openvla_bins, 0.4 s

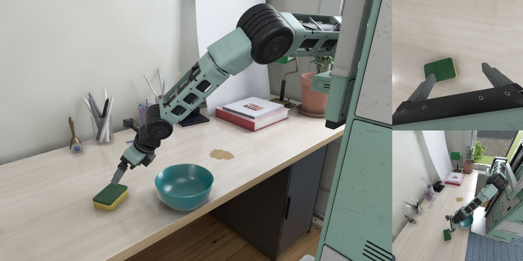R -213 125 867, -51 67 55, 41 -37 83, 110. Camera 549, 0 -91 -41

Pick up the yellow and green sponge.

104 149 104 129 122 124 255
